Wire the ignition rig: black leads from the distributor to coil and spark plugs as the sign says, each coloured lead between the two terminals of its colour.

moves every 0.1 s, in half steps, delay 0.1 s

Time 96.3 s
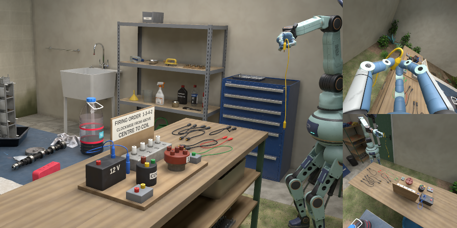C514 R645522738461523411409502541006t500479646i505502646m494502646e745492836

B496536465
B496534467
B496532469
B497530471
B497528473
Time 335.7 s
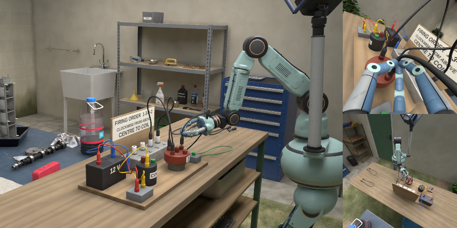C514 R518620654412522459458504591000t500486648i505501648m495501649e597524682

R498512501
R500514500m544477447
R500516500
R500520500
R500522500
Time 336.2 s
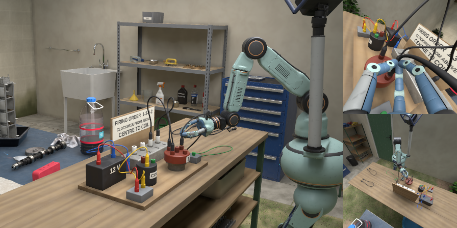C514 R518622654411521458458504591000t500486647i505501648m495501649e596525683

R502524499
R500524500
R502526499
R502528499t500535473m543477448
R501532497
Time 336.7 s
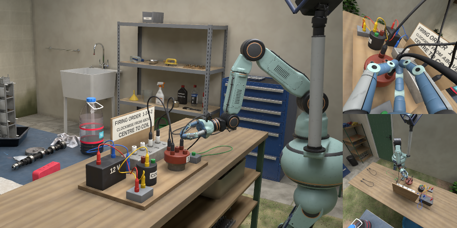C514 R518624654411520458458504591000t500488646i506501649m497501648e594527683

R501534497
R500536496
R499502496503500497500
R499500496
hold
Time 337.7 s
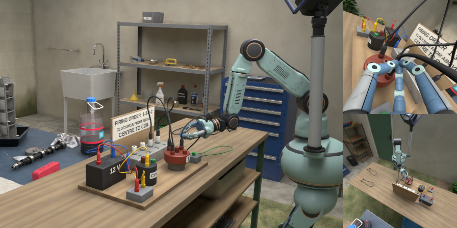C514 R518623654411519459459504591000t500488646i506500648m497500648e594527683

R501510497503500497500t500481500
R501508497t500481502i501505499m495505500
Rm497502500
Rm496501499
Rm495501500
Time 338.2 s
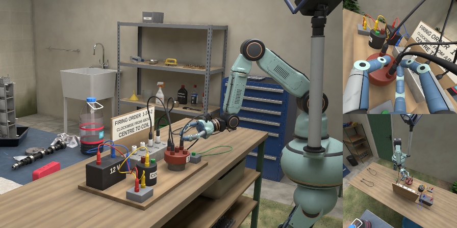C514 R518625654412522459458504591019t500467647i509505647m493505646e595527683

Rm495500501
hold
Rm499497502
Rm501496502
Rm504495501
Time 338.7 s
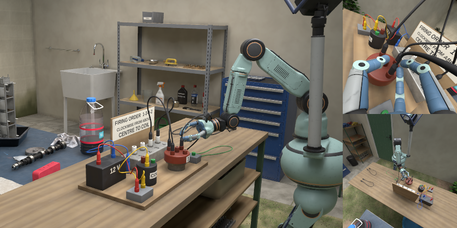C514 R518624654412522459458504591022t500466647i509505647m489506647e595527683

R503500501m505494499
R517500506m506494496
R535498512m504495495
R555496509m498500497
R568496497m497503500
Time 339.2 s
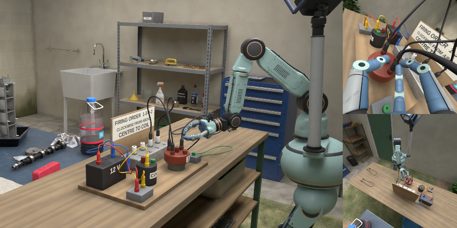C514 R522624656412522459458504591017t500466647i509505647m495500645e596526684

R571496485m497504502
R570496477m498503502
R568496471
R565496468
R551496476
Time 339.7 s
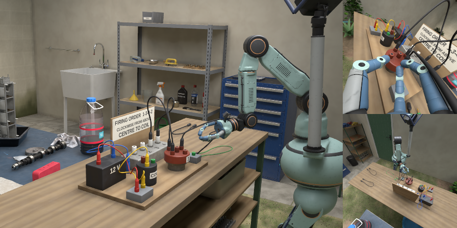C514 R541623651412523459458504591020t500466647i509506647m492504646e598523681

R525498488
hold
hold
R500502500
hold
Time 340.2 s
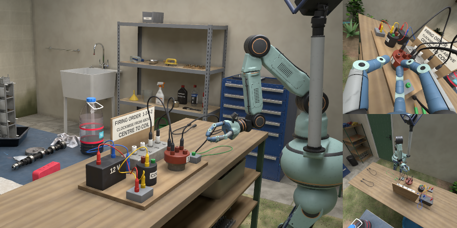C514 R548623648412522459458504591020t500466647i509505647m492504646e598522678

hold
hold
hold
R495500481
R487500460
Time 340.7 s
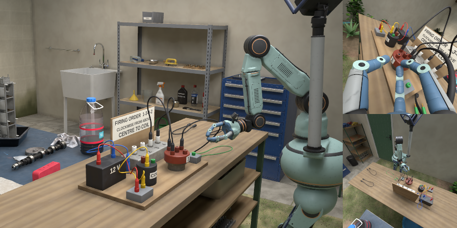C514 R548623648412522458458504591020t500466647i509505647m492504646e598523678

R482500443
R480500433
R482500436
R483500444
R488500458
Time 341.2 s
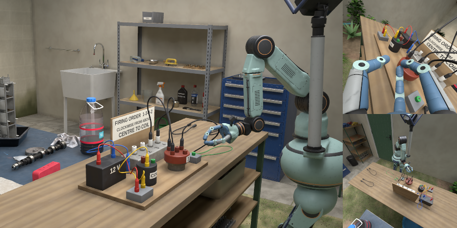C514 R543623633412522458458504591020t500466647i509505647m492504646e599523665

R492500469
R495500482
hold
hold
hold
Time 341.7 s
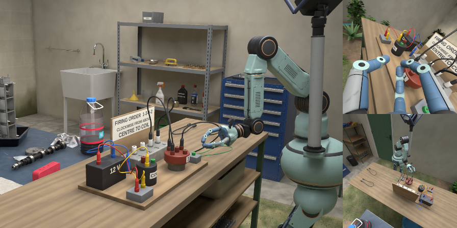C514 R541623626412522459458504591020t500466647i509505647m492504646e600523659

hold
hold
hold
hold
hold
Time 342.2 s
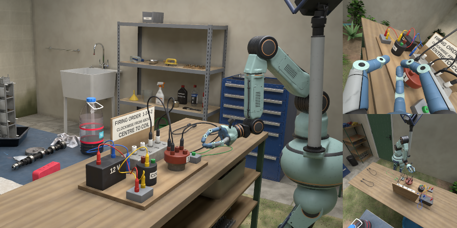C514 R541623626412522458458504591020t500466647i509505647m492504646e600523659

B500501500
B500505500
B500511500
B500518500
B501525500
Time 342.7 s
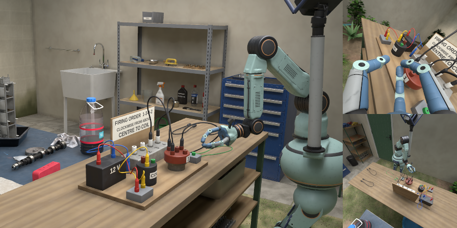C514 R540623624412522458458504591020t500466647i509505647m492504646e599523657

B501530499
B500532499
B500532500
B501532500
B501530500
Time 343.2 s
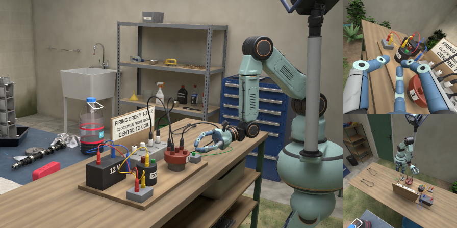C514 R531623610412522459458504591020t500466647i509505647m492504646e591523644

R498500501 B500526500
B500521500
B500514500
B500507500
hold
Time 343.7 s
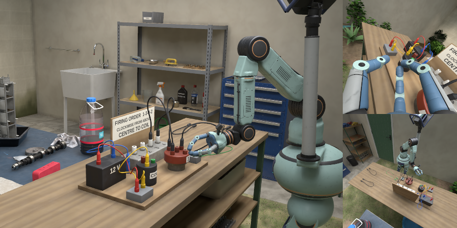C514 R525623599412522459458504591020t500466647i509505647m492504646e584523632

hold
hold
hold
hold
R501474513504494499500
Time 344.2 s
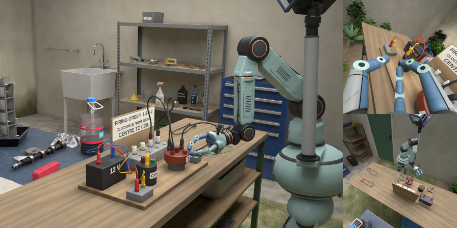C514 R525623599412522459458504591020t500466647i509505647m492504646e584523632

R501446530508488499500
R501422547513482499500
R501412558514478499500
R501416570519474499500
R501434581521472498500
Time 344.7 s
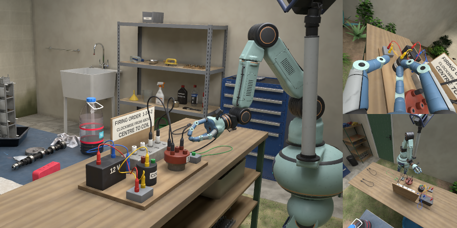C514 R525607608418527450447497585020t500466647i509505647m492504646e599507647

R501448590522472500500
R502462594520472503500
R502474598521470505500
R502482604524466506500
R501492609524464506500
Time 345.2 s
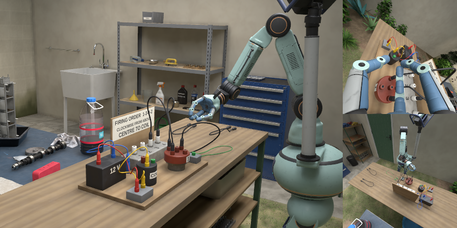C514 R526594632432537437428480566020t500466647i509505647m492504646e615499662

R501500609524464508500
R502506611525464510500
R503514608524464512500
R504528606523462515500
R503542602521462515500
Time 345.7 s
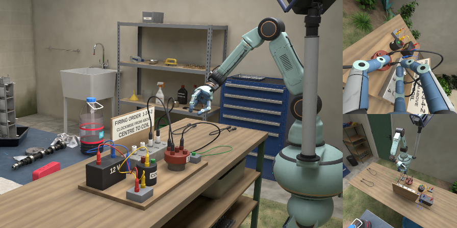C514 R528595663451549428414461532020t500466647i509505647m492504646e611504676

R501558590517464517500
R501574579517466517500
R500590562515468518500
R500598545514470518500
R500606534513472516500
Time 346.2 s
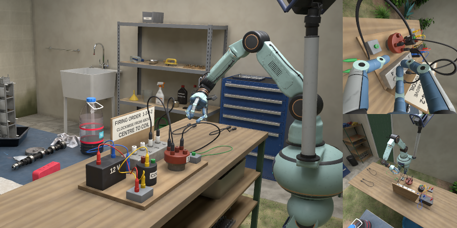C514 R529612687468556423416445495020t500466647i509505647m492504646e599520693

R499604526512476515500
R497600514510480513500
R494586502507484512500
R496564489505490507500
R495542481503496503500
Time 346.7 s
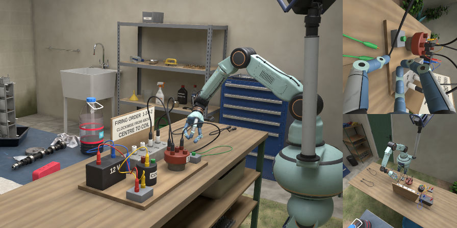C514 R529639693478559422429436472020t500466647i509505647m492504646e588540703

R496520484
hold
R500500500
hold
hold
hold
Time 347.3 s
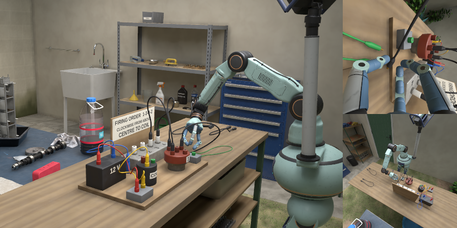C514 R528645690478560423430435470020t500466647i509505647m492504646e586543702

hold
R499508492
R497518482
R496524474501502502500
R497524469
R497520475
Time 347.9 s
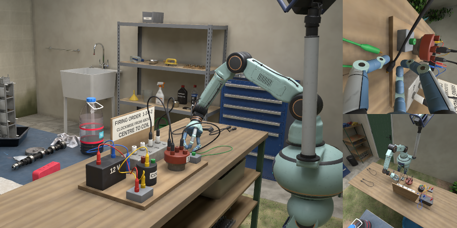C514 R527649685477560423430435470020t500466647i509505647m492504646e585544701

R498512484502500499500
R498506490
hold
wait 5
R499502498t500506500i495497500m504498501
R499504496
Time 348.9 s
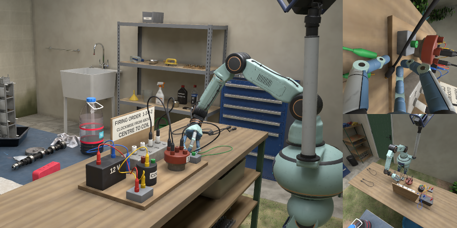C514 R527651682477560424430435470020t500466647i509505647m492504646e583544699

Rt500506500m504498500
Rt500506500
Rt500506500
Rt500506500
Rt500506500
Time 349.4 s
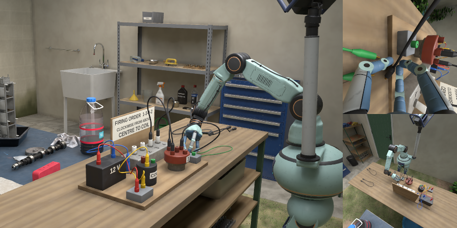C514 R527652682477560424430435470010t500476647i507503648m493503648e583545699

Rt500506500
Rt500506500
Rt500506500i493497499m507497499
Rt500507499
Rt500508499m506497498
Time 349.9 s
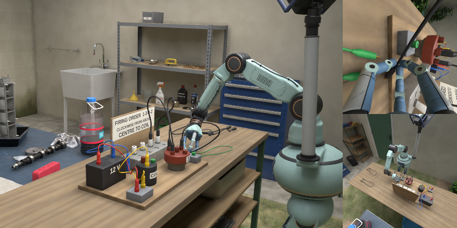C514 R527652682477560424430435470004t500483648i506504649m494503648e583545699

Rt500511495i486492491m514493492
Rt500525486i469482474m531483475
Rt500536474i458475453m542476454
Rt500539470i455475446m544475446
Rm543475447
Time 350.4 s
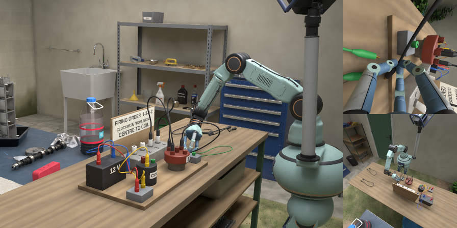C514 R527652682477560424430435470000t500486648i505502649m496502649e583545699

hold
Rm543476448
R500496500501500502500
R500474500504500505500
R500446500507500508500
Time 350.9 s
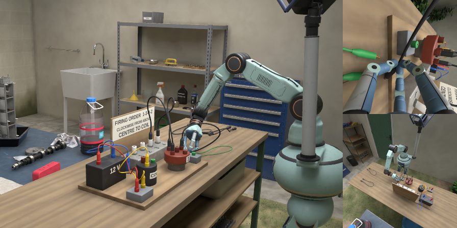C514 R527652682477560424430435470000t500486647i505502649m496502648e583544699

R504424499518496519500
R504414500529490530500
R506414500534488532500
R506420500534488532500
R504426499536486531500
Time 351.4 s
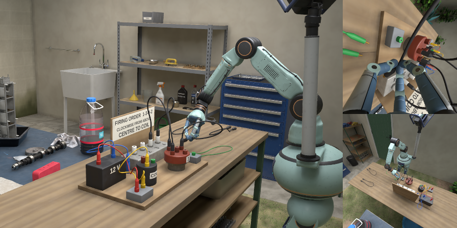C514 R527632682468569435446430452000t500486647i505502649m496502648e594523690

R502430495536484531500
R502432493538484530500
R501436491537484529500
R500440489536482527500
R499440487538480526500
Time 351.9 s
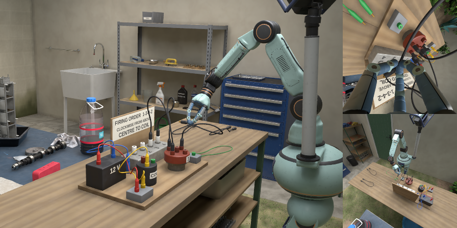C514 R528613681454577456475441424000t500486647i505502649m496502648e610505676

R499442486538482526500
R497444486538482526500
R496446484539480523500
R496446484539480523500
R496446484539480523500
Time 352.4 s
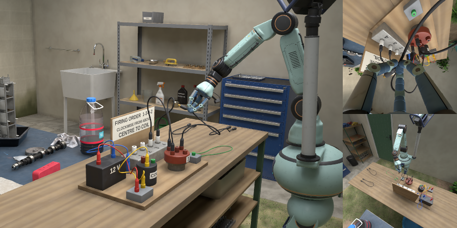C514 R527597678441577475502471404000t500486647i505502649m496502648e625496664

R496448484539482523500
R495448482540480521500
R493448481541480518500
R490448480542482520500
R490450480542482520500
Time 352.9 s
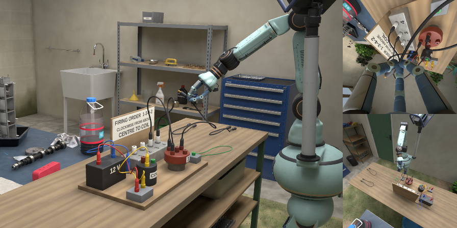C514 R525582674429570492523512403000t500486647i505502649m496502648e639492657

R488450479543482518500
R482450477543482518500
R478452472543482516500
R476454471544482513500
R469456469546482512500
